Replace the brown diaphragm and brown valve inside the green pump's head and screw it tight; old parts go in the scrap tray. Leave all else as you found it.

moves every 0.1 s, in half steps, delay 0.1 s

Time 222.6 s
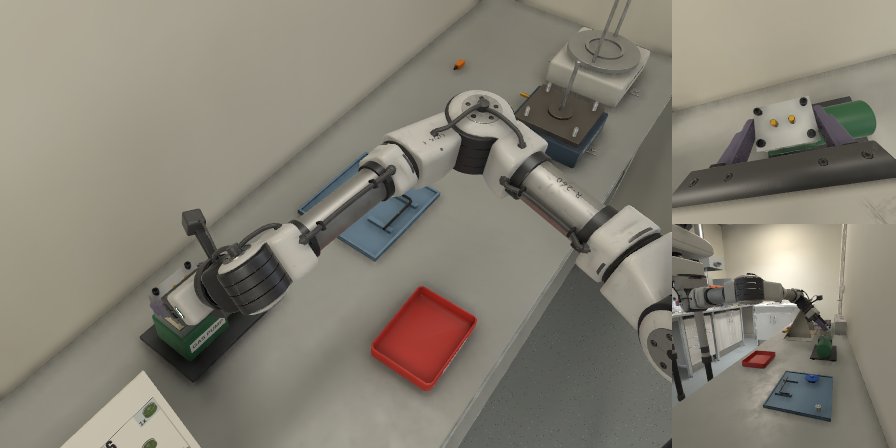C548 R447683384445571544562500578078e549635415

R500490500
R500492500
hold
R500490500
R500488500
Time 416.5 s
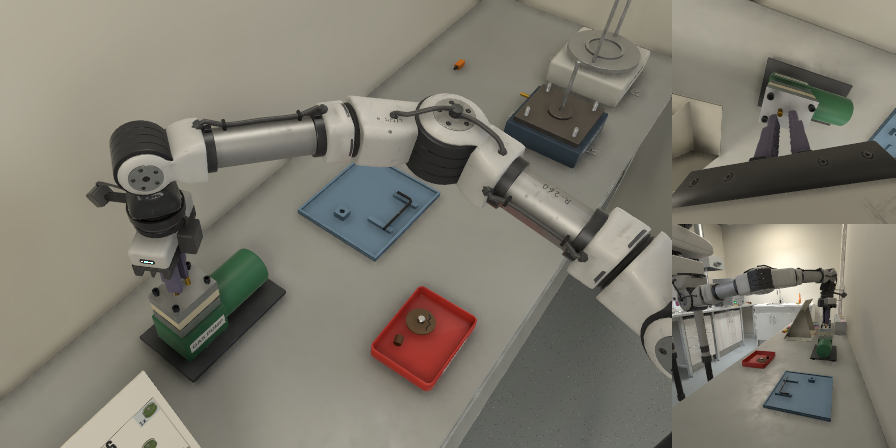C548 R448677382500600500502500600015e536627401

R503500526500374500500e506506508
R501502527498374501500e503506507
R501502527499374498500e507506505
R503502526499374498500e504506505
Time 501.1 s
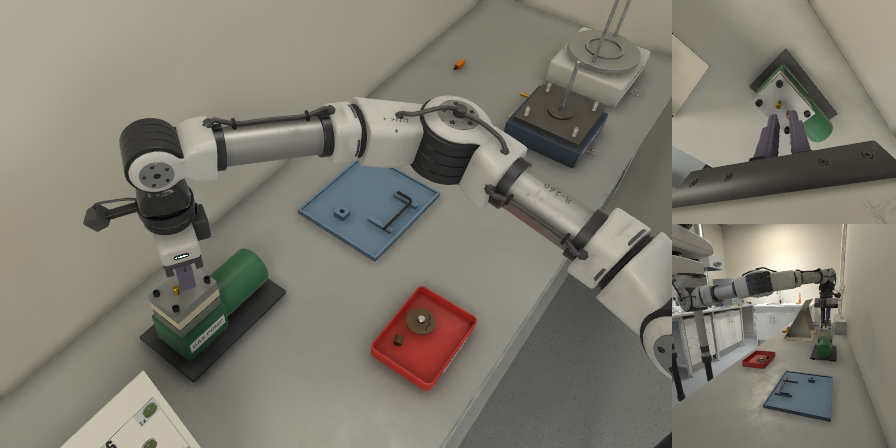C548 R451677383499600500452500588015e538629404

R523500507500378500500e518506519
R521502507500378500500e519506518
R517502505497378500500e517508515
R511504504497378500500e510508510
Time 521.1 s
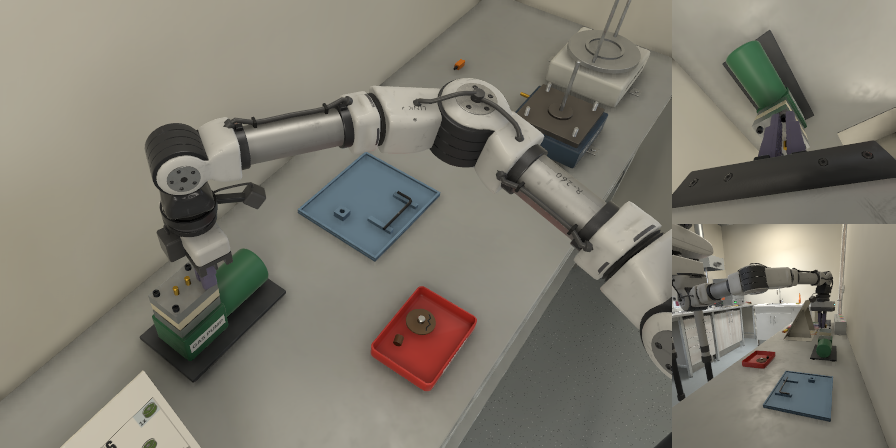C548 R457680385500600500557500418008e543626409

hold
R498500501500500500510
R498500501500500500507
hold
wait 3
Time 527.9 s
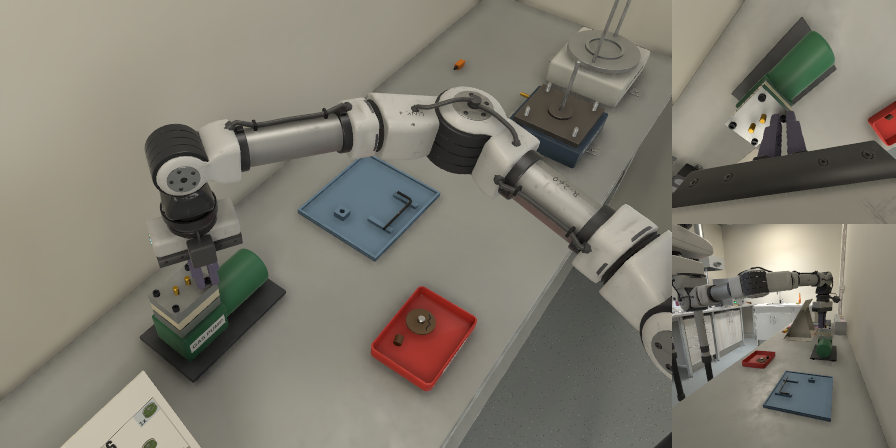C548 R457681385501600499596499528009e543630410

R498500501503630500500e502486499
R498500501503628500500
R498500501503628500500
R498500501503602500500e502490499
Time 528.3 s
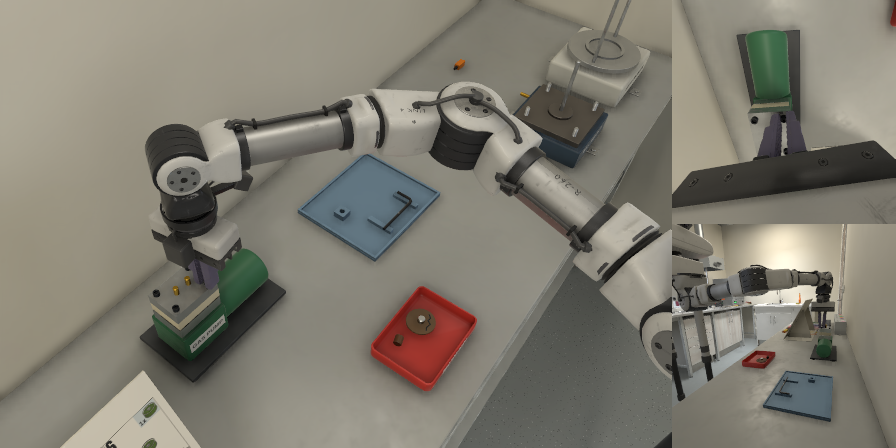C548 R457681385500600499582499443009e543628409

R498500501503556500500
hold
hold
hold
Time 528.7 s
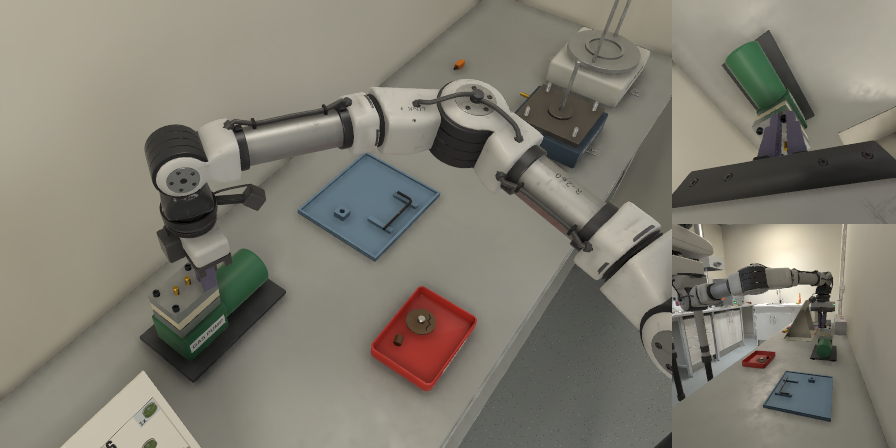C548 R457681385501600500557500418009e543627409

R498500501500500500510
R498500501500500500506
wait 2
R500498500500472500500
R502498499498426501500
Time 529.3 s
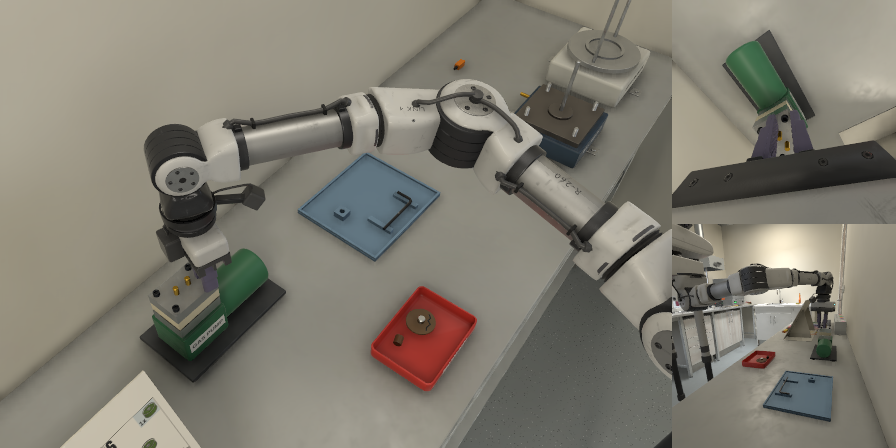C548 R456681385501600500557500418015e543627409

R502500499498388501500e500508503
R500502500497372500500
R500500500497370500500e497508500
R500500500497370500500
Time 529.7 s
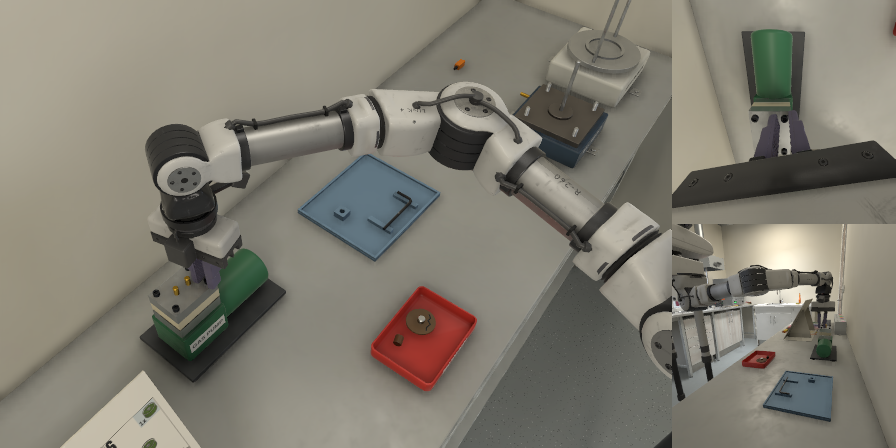C548 R457681385500600500595500469015e543628410

R500500500498372501500e497504500
R500502500498372501500
R500500500500370500500e500504500
R500500500500370500500
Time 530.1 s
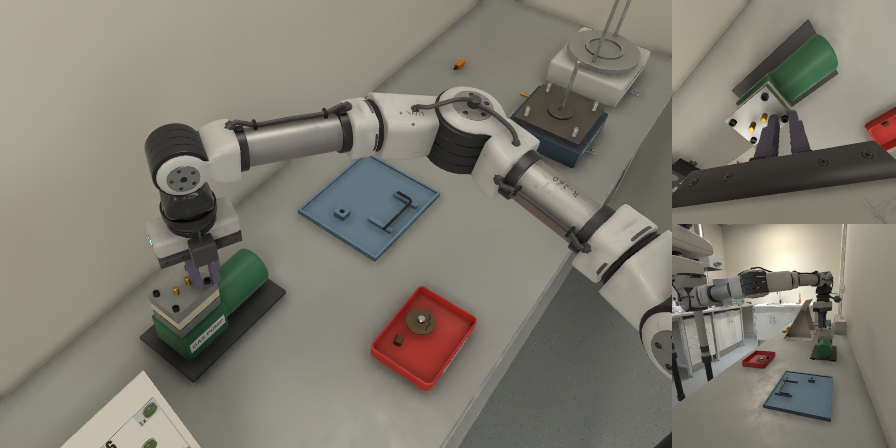C548 R456681385500600500584500555015e543630410

R500500500500372500500e500502500
R500502500497372500500
R500500500497370500500e500502500
R500500500497370500500
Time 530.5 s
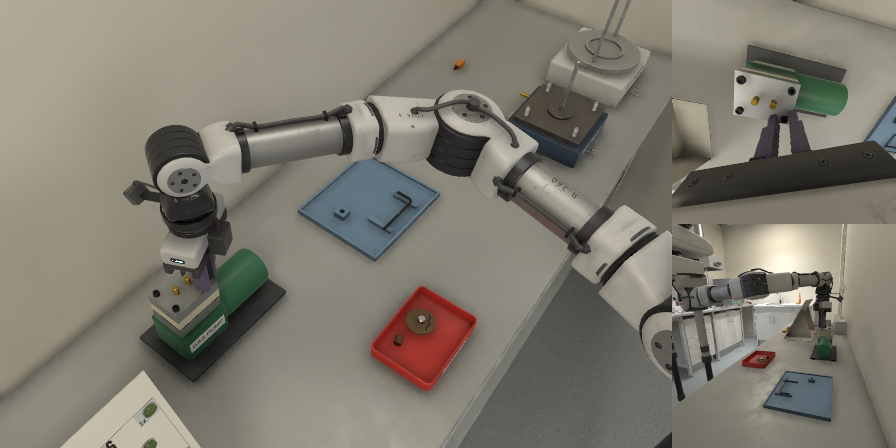C548 R457681385500600500510500600015e543631410

R500498500500370500500e496502498
R500500500500372500500
R500500500498372501500e501504502
R500502500497372500500
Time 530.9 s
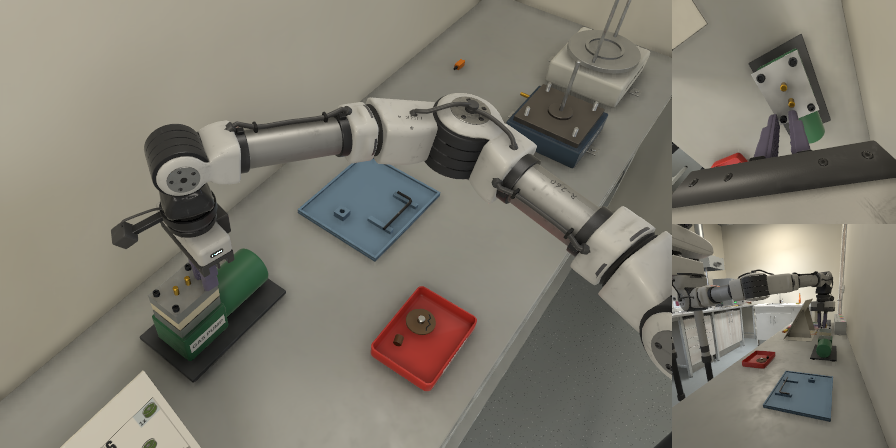C548 R456681385500600500428500570015e543633410

R500500500497370500500e496500498
R500500500499370498500
R500498500498370501500e500498500
R500500500498372501500
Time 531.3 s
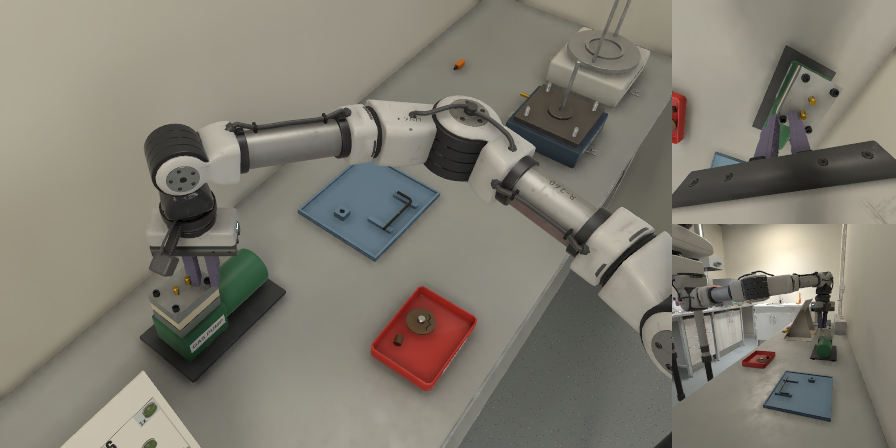C548 R456681385501600500401501487015e543633410

R500500500498372501500e501504502
R500500500498370501500
R500500500498370501500e501502502
R500502500499372498500
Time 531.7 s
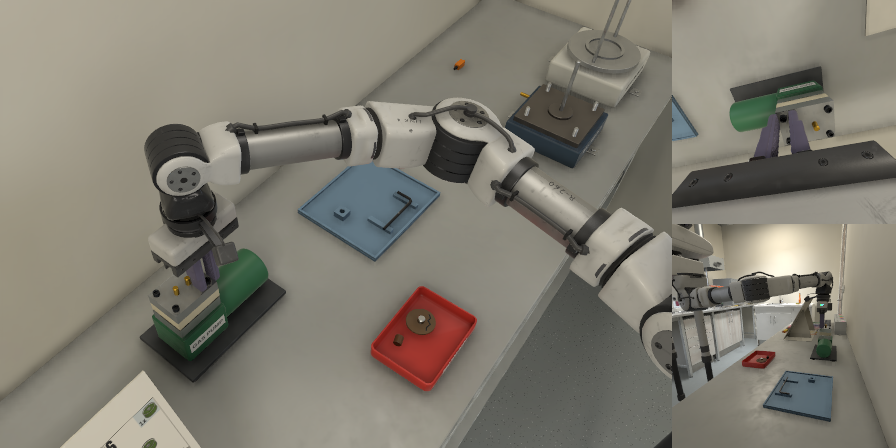C548 R456681385500600500448500415015e543634410

R500500500499398498500e502498499
R500500500500444500500
hold
hold
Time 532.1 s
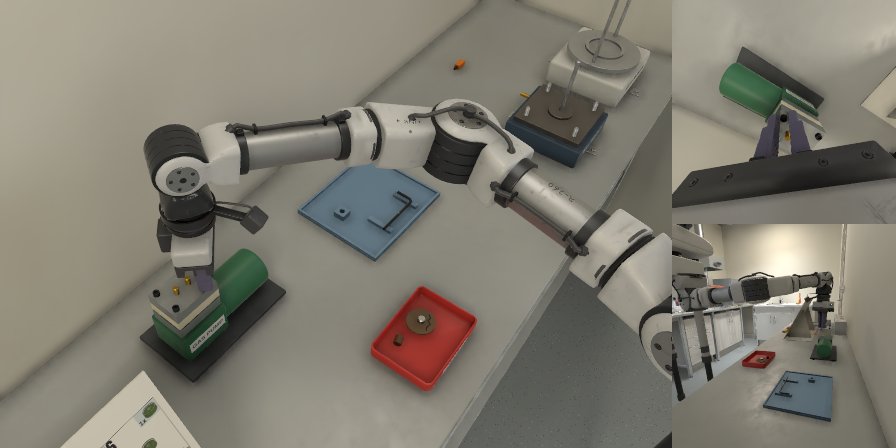C548 R457681385500600500513500401015e542634410

hold
R500500500500502500485
hold
hold
hold
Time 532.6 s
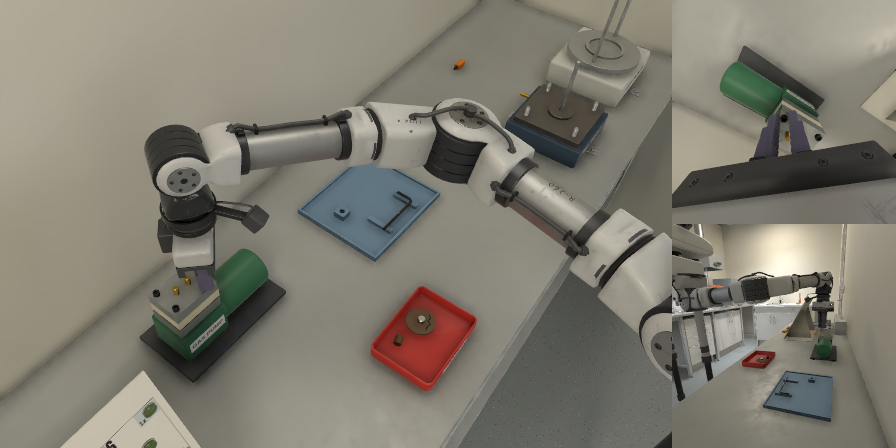C548 R457681385500600500514500401012e543634410

hold
hold
R500500500500526500500
R500500500500574500500
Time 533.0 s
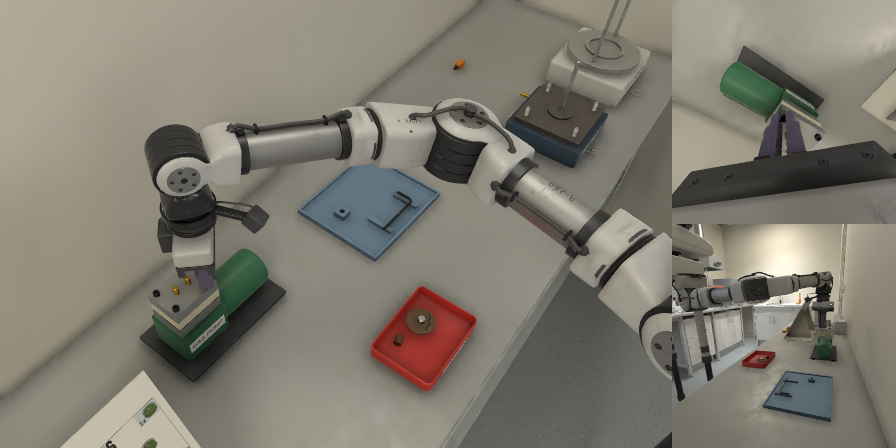C548 R457681385500600500513500401008e543634410

R500502500500612500500e497496500
R500502500502626499500
R500502500503628500500e500494500
R499502498503628500500
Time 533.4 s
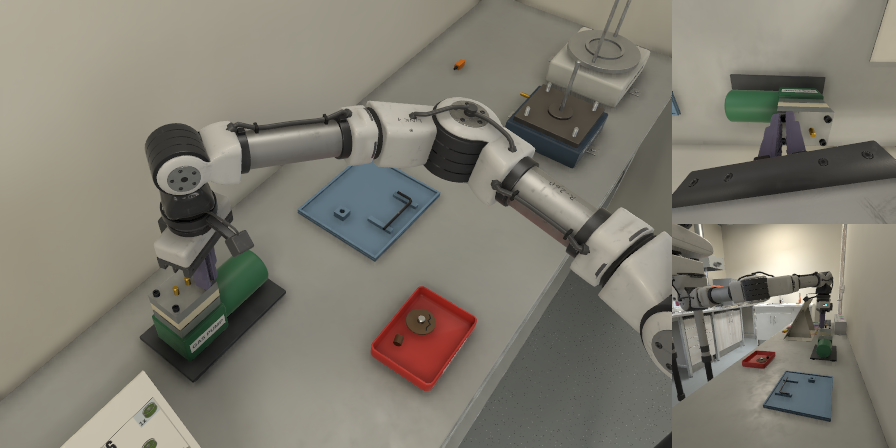C548 R457681385500600500451500413008e543634410

R499502498503628500500e499494498
R499502498502630499500
R499502498500630500500e500494500
R499502498501630502500
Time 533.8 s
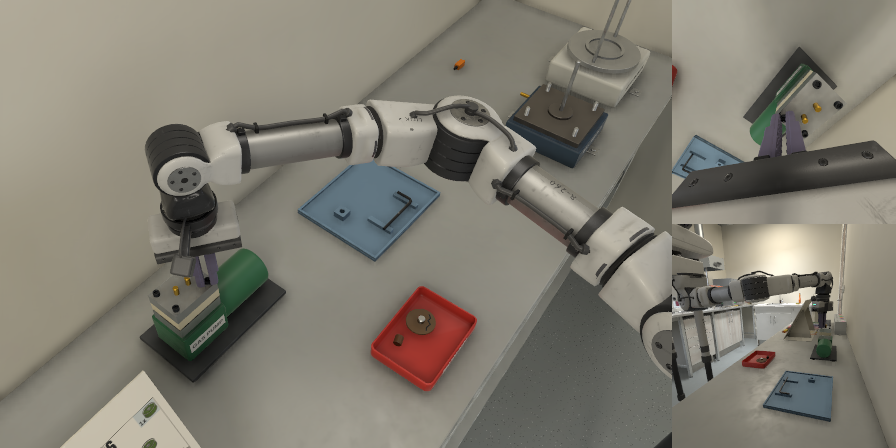C548 R457681385500600500401500484008e543634410

R499502498503628500500e503494500
R499502498502628499500
R497502500500628500500e499492498
R497502500501630502500
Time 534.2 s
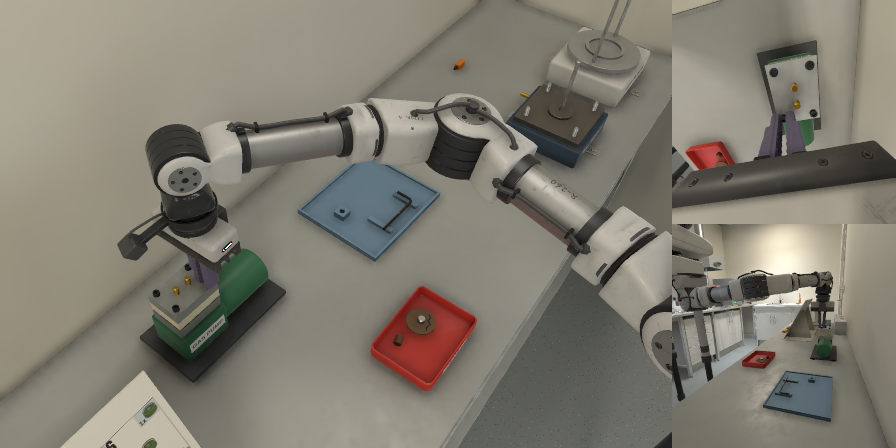C548 R457681385500600500426500567008e543633410

R497502500503630500500
R497502500503630500500e499494498
R497502500503628500500
R497502500501628502500e500490500
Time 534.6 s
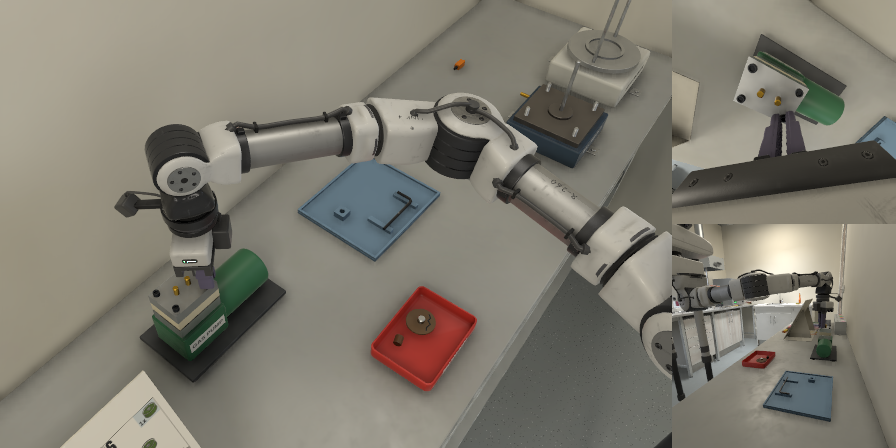C548 R457681385501600500506500600008e543632410

R497502500501630502500
R497502500503630500500e502490499
R497502500503628500500
R498502501503628500500e499490498
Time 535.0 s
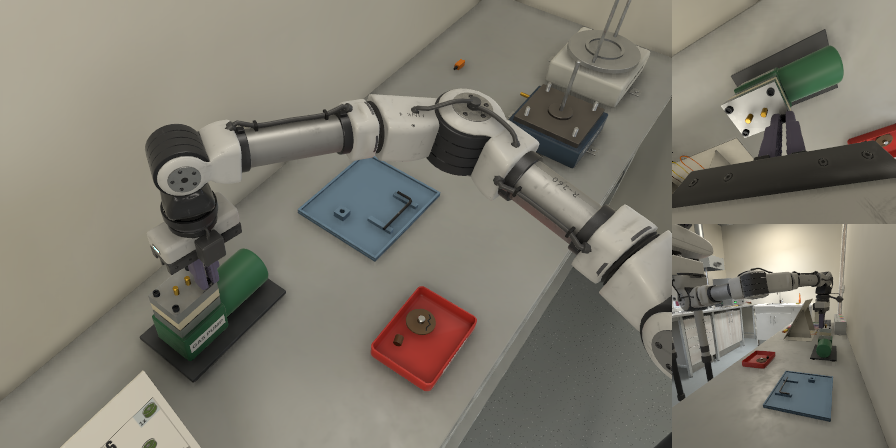C548 R457681385501600500582500558008e543630410

R498502501503630500500
R498502501503630500500e502486499
R498502501503630500500
R498502501503628500500
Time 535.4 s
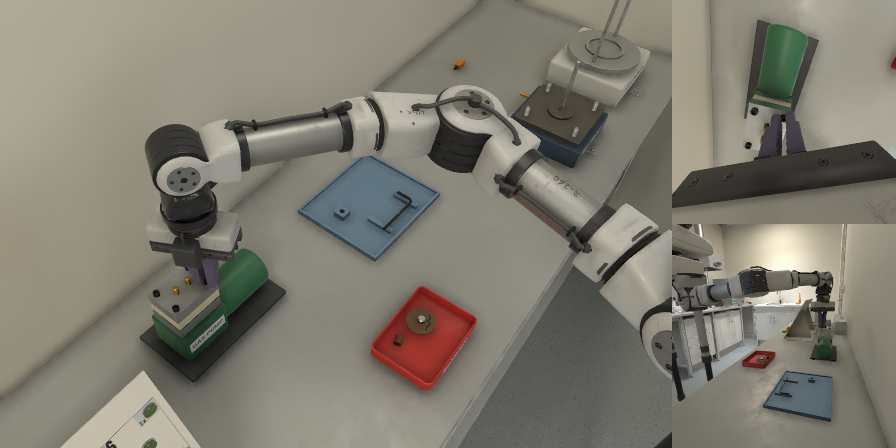C548 R457681385501600500596499473008e543629410

R498500501503602500500e502492499
R498500501503554500500
R498500501500518500500
R498500501500502500500
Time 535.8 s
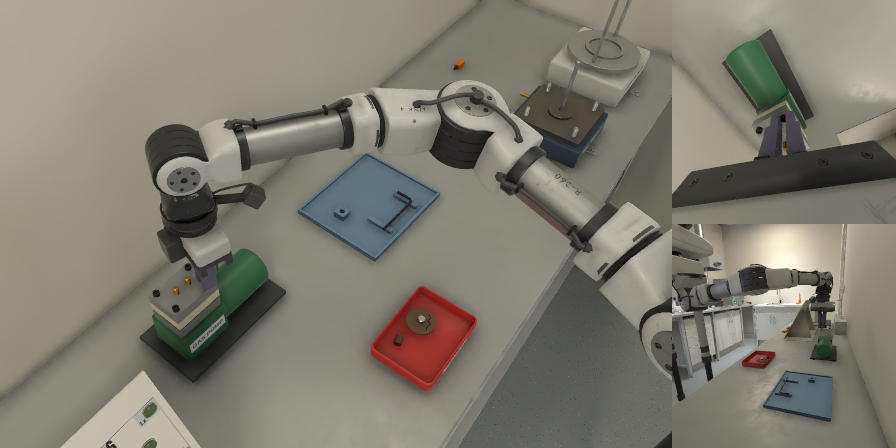C548 R457681385500600500558500418008e543627409

hold
R498500501500498500510
R498500501500500500507
hold
hold
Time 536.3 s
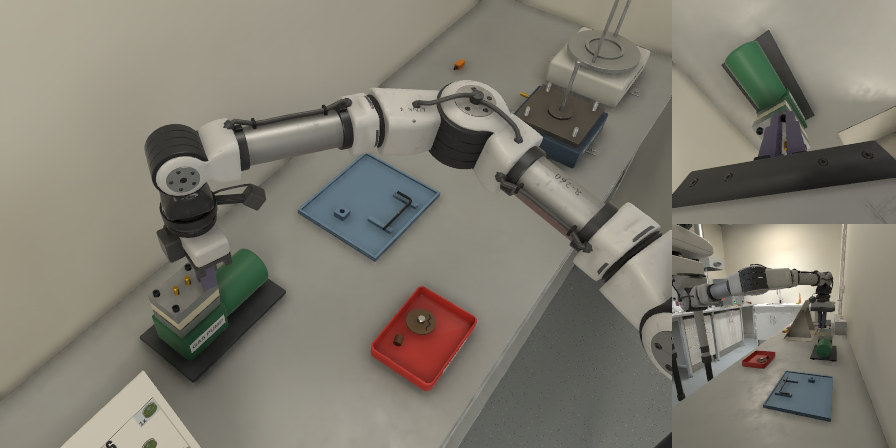C548 R457681385501600500556499417008e543627409

hold
hold
R502500499500492500500
R502500499500456500500
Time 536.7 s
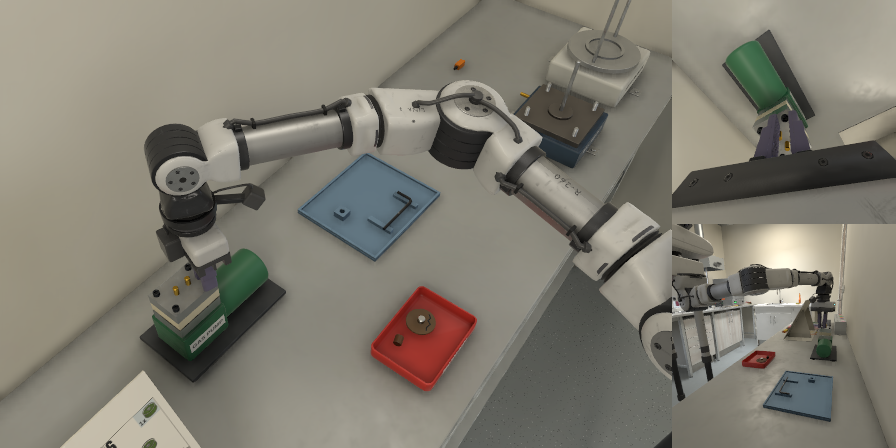C548 R456681385501600500557499418015e543627409

R500500500500416500500e501504502
R500502500498394501500
R500500500498390501500
R500502500497390500500e501510502
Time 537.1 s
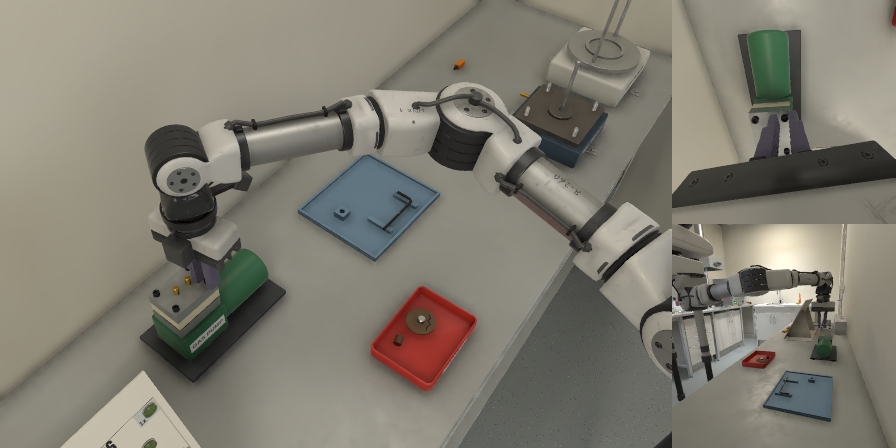C548 R457681385500600500592500461015e543628410

R500500500499388498500
R500500500500388500500e496502498
R500500500498390501500
R500500500497390500500e500504500
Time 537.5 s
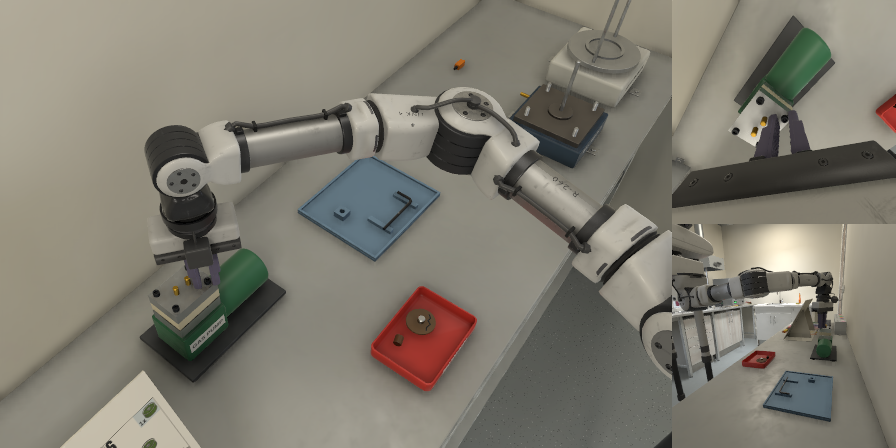C548 R457681385500600500593500536015e543630410

R500500500499390498500
R500500500500388500500e500502500
R500500500498396501500
R500500500498432501500
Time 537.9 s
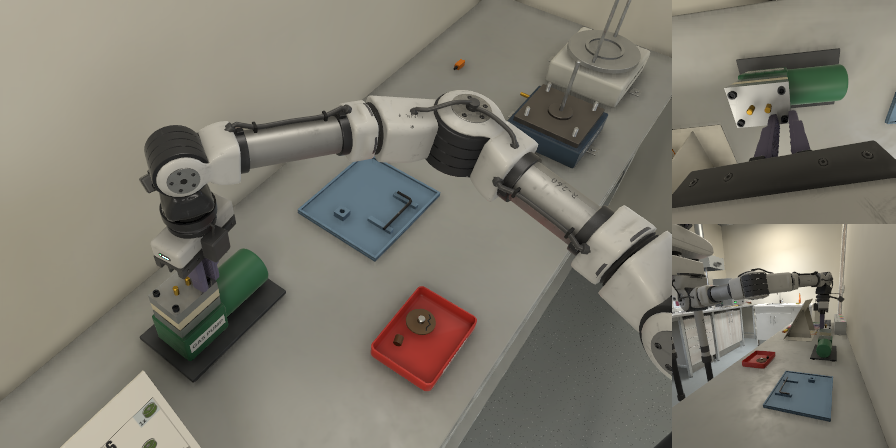C548 R457681385500600500542500591015e543631410

R500500500500472500500
hold
hold
R500500500500500500485
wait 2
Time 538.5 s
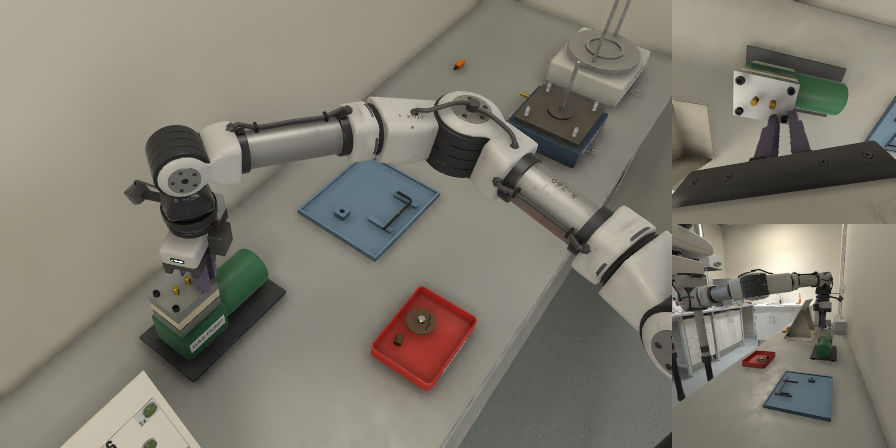C548 R457681385500600500522500598015e543632410

hold
hold
hold
R500500500500508500500
R500500500500542500500e499492498
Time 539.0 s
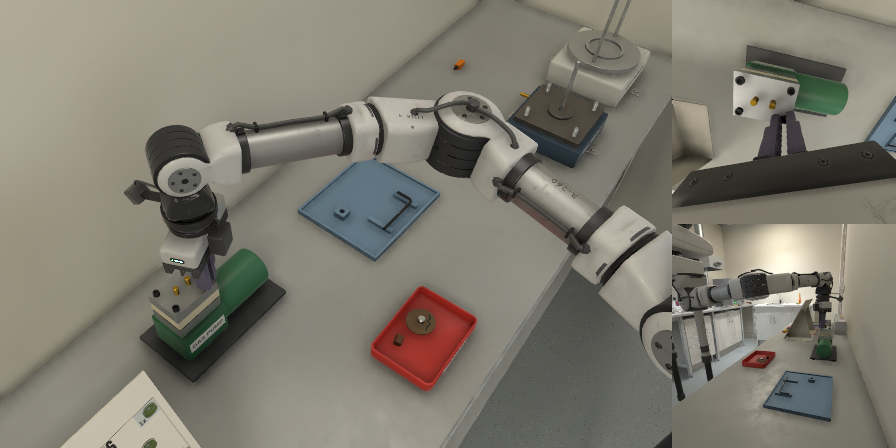C548 R457681385500600500522500598008e543632410

R500500500500582500500
R500500500502606499500
R500500500502610499500e499494498
R499500498503610500500
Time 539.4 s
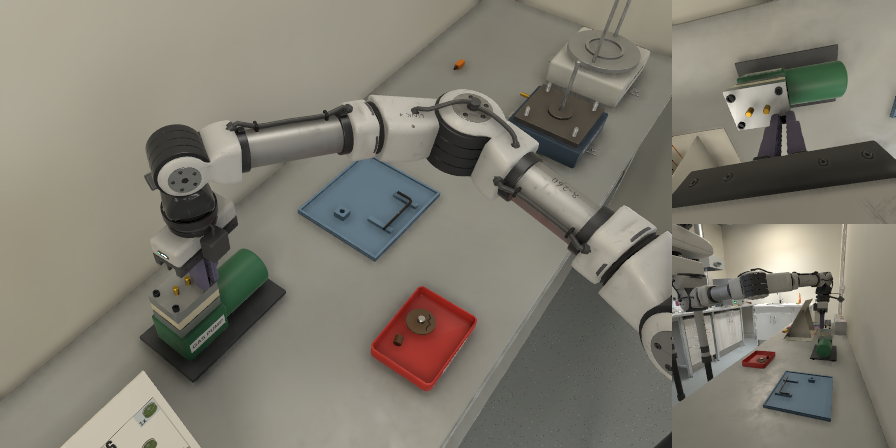C548 R457681385500600500564500577008e543631410

R499500498503610500500e502490499
R499500498501612502500
R499500498500612500500e502488499
R499500498500612500500
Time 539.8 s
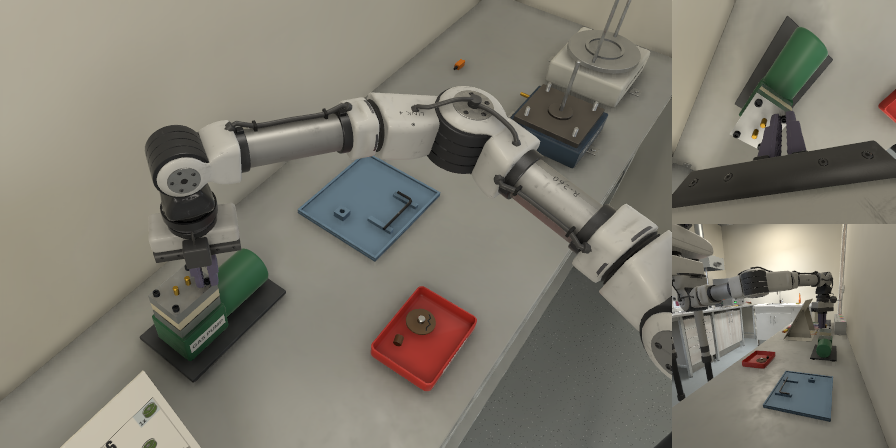C548 R457681385500600500599500511008e543630410

R499500498503610500500
R497500500503610500500e502492499
R497500500501604502500
R497500500501568502500
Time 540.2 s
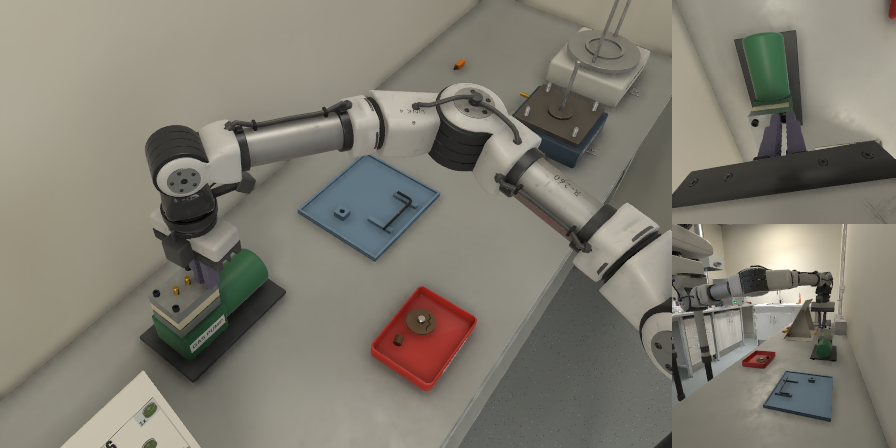C548 R457681385501600500579499439008e543628409

R497500500500530500500
R497500500500506500500
hold
hold
